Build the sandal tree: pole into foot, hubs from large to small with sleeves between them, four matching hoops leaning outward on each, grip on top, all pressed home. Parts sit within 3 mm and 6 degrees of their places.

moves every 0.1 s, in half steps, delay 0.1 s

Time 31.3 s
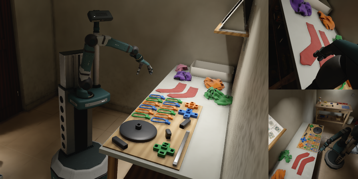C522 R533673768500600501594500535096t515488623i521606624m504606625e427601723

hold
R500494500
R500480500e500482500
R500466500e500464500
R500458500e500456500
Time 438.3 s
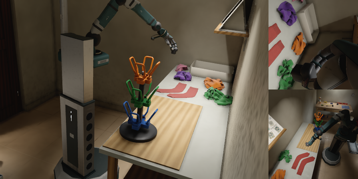C522 R589614769554578467551501586023t514526624i520565625m504564625e477524735

B513501512
R497498492 B503500499
B501500489
B502500480
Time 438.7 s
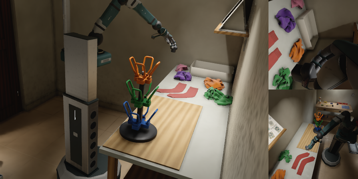C522 R589614772554578468551500586023t514526624i520565625m504564625e478524738

B504500472
R502500500 B505500465
R500498496 B507500458
B508500451
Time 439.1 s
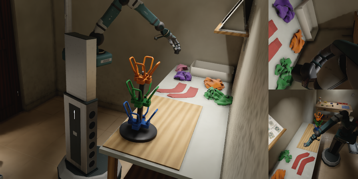C522 R596614757551578462559501581023t514526624i520565625m504564625e482524734

B509500444
R502500500 B509500438
B510500433
B511500428
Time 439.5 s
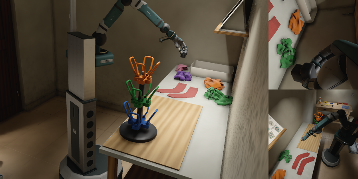C522 R605614728543578454573501568023t514526624i520565625m504564625e488524727

B512500424
B512499422
R500500498 B513499419
B513499418
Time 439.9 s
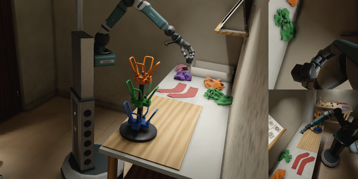C522 R608614690531578445587501549023t514526624i520565625m504564625e494524716

B513499417
B512499417
Rt502526492i500484495 B512499419
B513499420
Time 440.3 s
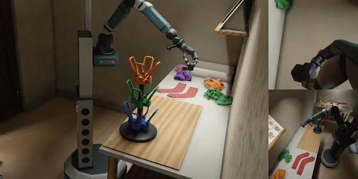C522 R601614650516578439597501526023t514526624i520564625m504564625e497524703

B512499423
B511499427
B511499431
B510499437
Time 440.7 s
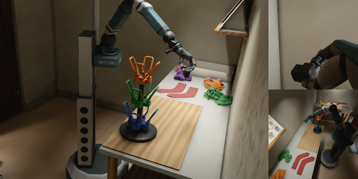C522 R586614616502578437600501504023t514526624i521564625m504564625e497524691

B509500443
R500500502 B508500450
B507500456
B505500464
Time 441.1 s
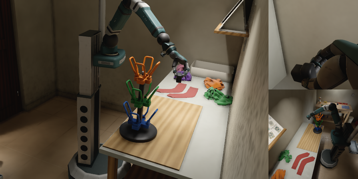C522 R572614595492578438599501488023t514526624i521564625m504564625e495524683

B504500471
B503500479
R500500502 B502500488
R502500502
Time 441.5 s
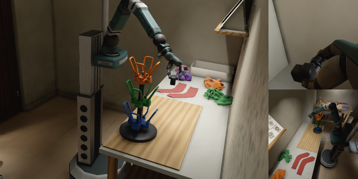C522 R564614587488578438598501482023t514526624i521564625m504564625e494524680

hold
Rt503526491i500485495
hold
hold
R496482515500500498500
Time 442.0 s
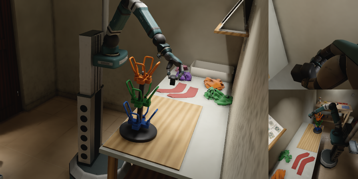C522 R564614587488578438598501482023t515526624i522564625m504564625e494524680

R490460533499502494500
R480436553499502492500
R473422563499502490500
R465416564501502492500
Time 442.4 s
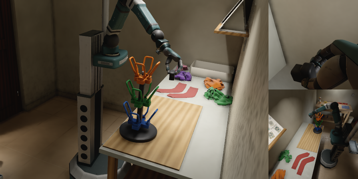C522 R562604595491578438598496481023t515526624i522564625m504564625e486517691

R454418559502504496500
R435428547502506500500
R417444531502508504500
R404476504503512506500
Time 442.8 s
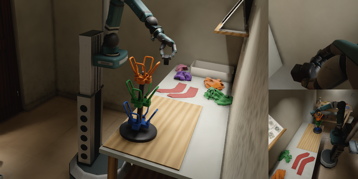C522 R550587607492578438597493478023t515526624i522564625m504564625e472512707

R399512481501516508500
R408542466501516510500
R419558462501514510500
R442560470501510506500
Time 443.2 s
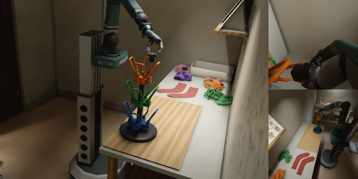C522 R530591603481578440595498468023t515526624i522564625m504564625e469511708

R466550482500506504500
R483528490
hold
hold
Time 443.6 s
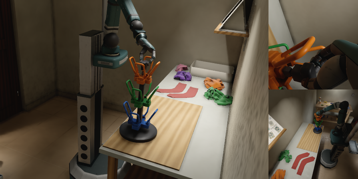C522 R524600600477578441593501464023t515526624i522564625m504564625e471512705

hold
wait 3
R500498498
hold
hold
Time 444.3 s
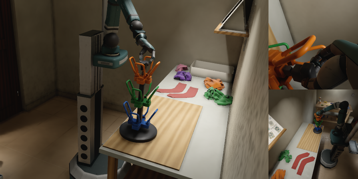C522 R523600600477578441593501464023t515526624i522564625m504564625e471512705

Rt504526491
hold
R498504500
R498514500
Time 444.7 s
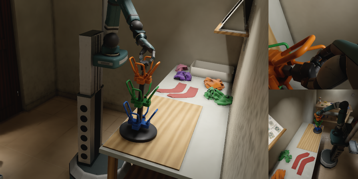C522 R523600600477578441593501464023t516526624i522565625m504564625e471512705

R498520500
R500518500
R500514500
hold
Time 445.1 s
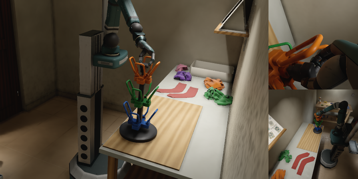C522 R523604600477578441593501464023t516527624i522565625m504564625e472512703

hold
hold
R500506500
R500514500498498500500
R500516500
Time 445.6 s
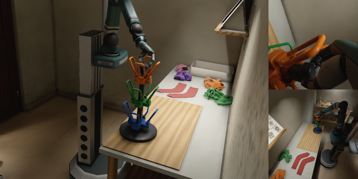C522 R523605600477577441593501464023t516527624i522565625m504564625e472512702

R502514502498498502500t501526491
R502508500
R500504500
hold
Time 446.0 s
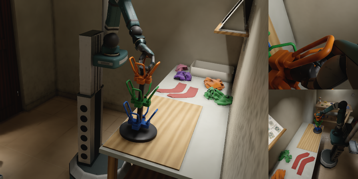C522 R523607600477576440594501466023t516527624i522565625m504564625e473513701

R500500500500500500500
Rt502520494i499488496m500492497
Rt500507499i500496499m500497499
Rt500499500i500501500m500501500
Rt500497500i500503500m500503500
R500502500t500496500i500505500m500505500
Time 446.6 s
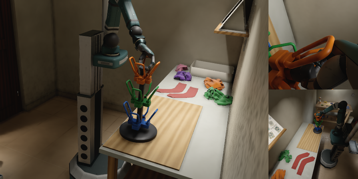C522 R523607600477576440594501466027t515524625i522566625m504566626e473513701

Rt500493500i500509500m500509500
R500500500t500496500i500506500m500507500
Rm500504500
hold
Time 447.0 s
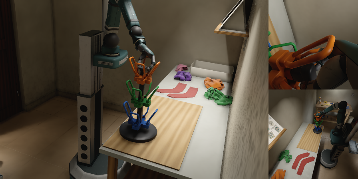C522 R523608600477576440594501466040t515519625i522574625m504574626e473513701

Rt500501500
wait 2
R500498500
hold
R500496502i499500500
R505484511500498500500
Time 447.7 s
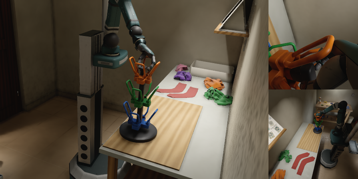C522 R523607600477576440594501466039t515520625i521574625m504574626e473513701

R509470525500496500500
R509464531500494500500
R509466529500494500500
R506480515
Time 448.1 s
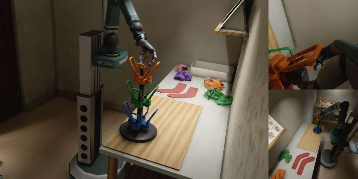C522 R525600606479576439595501469039t515520625i521574625m504574626e469511708

R502494504
hold
hold
R509488509498494504500t500494500i500506500m500505500
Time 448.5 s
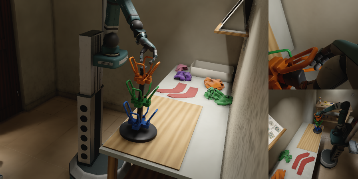C522 R526599606479576439595501469039t515520625i521574625m504574626e469511709

R518476518493484509500t500482500i500517500m500517500
R528476537488470519500t500474500i500528500m500525500
R532484557485456532500t500475498m500526499
R529496577486450538500t500484498
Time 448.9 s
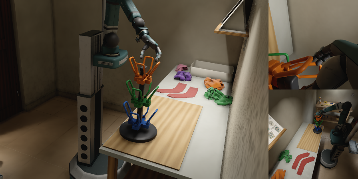C522 R531595614483568429598514490089t515495625i521601626m504599626e466511714

R522512590488448538500i500505498
R519528586490446539500i500503499
R520540570488446540500
R529548541486448538500
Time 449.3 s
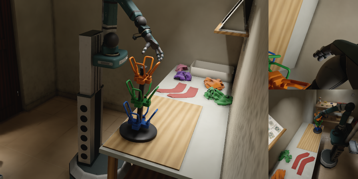C522 R536599631496557418587543525096t515488623i521606624m504606625e461511719

R536550516486452534500
R532538495488466523500
R521522486492480515500
R509508489
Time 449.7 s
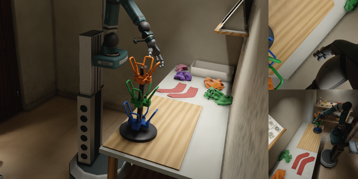C522 R542607630508550414567561541096t515488623i521606624m504606625e468511713

R504502498498498502500
R500500500
R500500500500500500500
hold
R500498496500502500500
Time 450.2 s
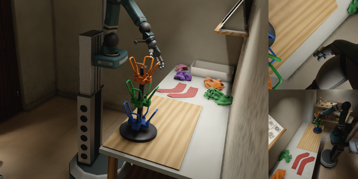C522 R542607630509549413566562542096t515488623i521606624m504606625e468511712

R497496490
R497496488500502500500
R497496488500504500500
R497496488
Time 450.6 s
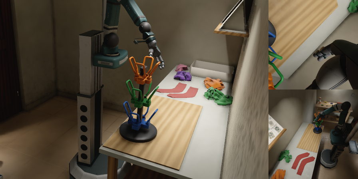C522 R542606628507549413567562541096t515488623i521606624m504606625e469511712

R497496488500502500500
R495496489500502500500
R495498489500502500500
R497498490500502500500
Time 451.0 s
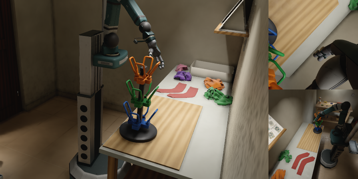C522 R541606625505549413568562539096t515488623i521606624m504606625e469511711

R497496490500502500500
R497496490500502500500
hold
R500498496
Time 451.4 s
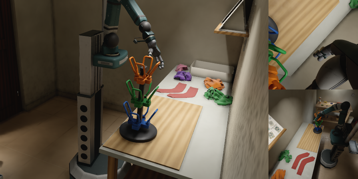C522 R540605624504549413568562539096t515488623i521606624m504606625e470511710

hold
hold
hold
R500502504
R501502508
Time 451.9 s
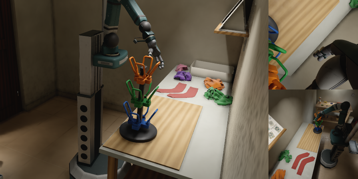C522 R540605624504549413568562539096t515488623i521606624m504606625e470511710

R503502508
R503502508500498500500
R503504508
R501502508500498500500
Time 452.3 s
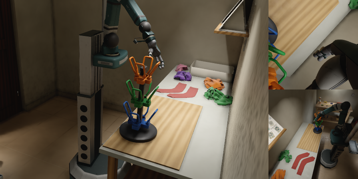C522 R541606625505549413568562539096t515488623i521606624m504606625e469511711

R501502508
R503506508500498500500
R503516510
R503532514502496502500
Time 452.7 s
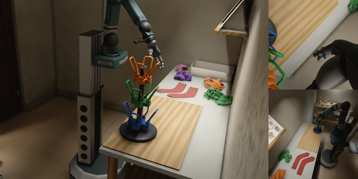C522 R541607627507549413568562540096t515488623i521606624m504606625e469511711

R504558516505496506500
R502580516507496505500
R504590516507498507500
R504592518507496507500
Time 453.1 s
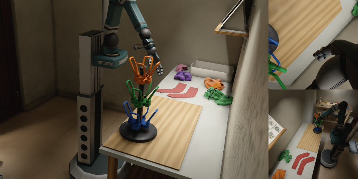C522 R542623631506553416564563544096t515488623i521606624m504606625e477513704

R506590519507496507500
R506584519507496507500
R503564510505498506500
R500540498502500504500
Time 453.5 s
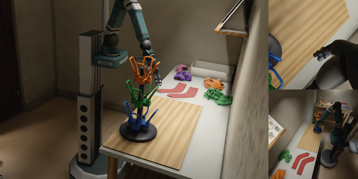C522 R543641633506557418559564549096t515488623i521606624m504606625e489517694

R497518492502502502500
R497502490
R497496490500502500500
R497494490500504500500
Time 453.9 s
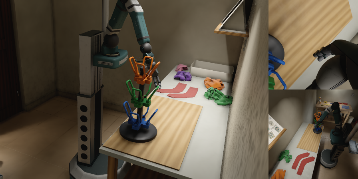C522 R542643632504558418559564548096t515488623i521606624m504606625e490518692

R497496488
R497496488500502500500
R497496488500502500500
R497496488500504500500
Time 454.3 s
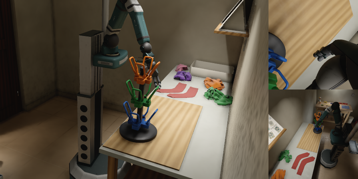C522 R541642629502558418560564547096t515488623i521606624m504606625e490518691

R495496490
R497496490500502500500
R497496492
R497498494500502500500
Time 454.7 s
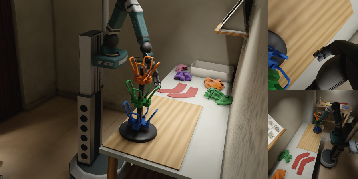C522 R540641627501558419561564546096t515488623i521606624m504606625e489518691

hold
R500500498
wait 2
R500502504
R501502506500498500500
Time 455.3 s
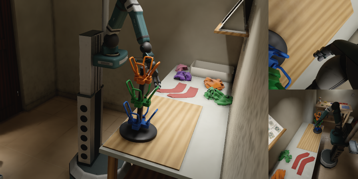C522 R540641627500558419562564546096t515488623i521606624m504606625e489518691

R503502508
R503502508500498500500
R503502508500498500500
R503502508500498500500
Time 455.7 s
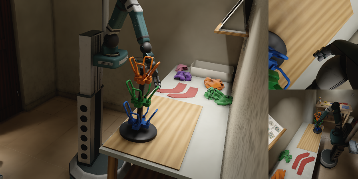C522 R541642628501558419561564547096t515488623i521606624m504606625e490518691

R503502508500498500500
R503506508
R505518510495498494500
R509536511489496489500
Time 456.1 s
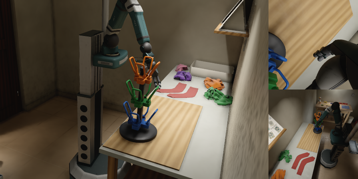C522 R541643630503558418561564547096t515488623i521606624m504606625e491519691

R511560509482496480500
R513578507477498474500
R513586507475496473500
R513586511475496473500
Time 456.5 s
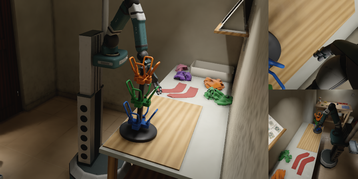C522 R544657631513544411570560540096t515488623i521606624m504606625e506531679

R510586515475496471500
R507582513475496473500
R505564506480498478500
R500544500486500485500
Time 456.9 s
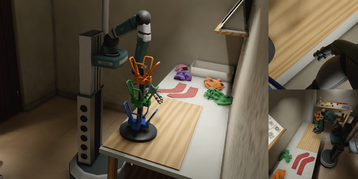C522 R546674633522524405580551532096t515488623i521606624m504606625e522557666

R497522494493500493500
R497504490498502498500
R497498488500502500500
R497496488500502500500
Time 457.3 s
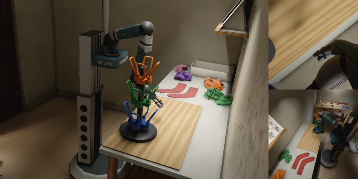C522 R546677631522519404583549528096t515488623i521606624m504606625e524562663

R497496488500502500500
R497496490500502500500
R497496490500502500500
R497496488500502500500
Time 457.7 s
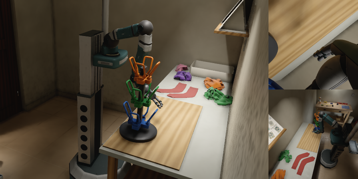C522 R545677629520519404583549527096t515488623i521606624m504606625e522561662

R497496488500502500500
R497496490500502500500
R497498490500502500500
R497498492
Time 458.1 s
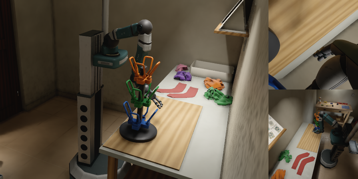C522 R545676627518518403584549525096t515488623i521606624m504606625e521561662

hold
hold
hold
R500502504
R503502508
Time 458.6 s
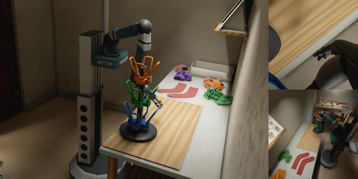C522 R544676626518518403584549525096t515488623i521606624m504606625e521561662

R503502508500498500500
R503502508
R501502508500498500500
R501502508
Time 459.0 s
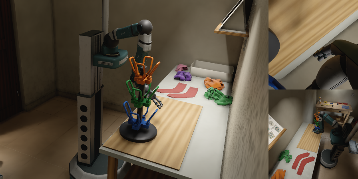C522 R545676628519518404583549526096t515488623i521606624m504606625e522561662

R503502508
R505504508500498500500
R517506504506498499500
R534506498512500501500
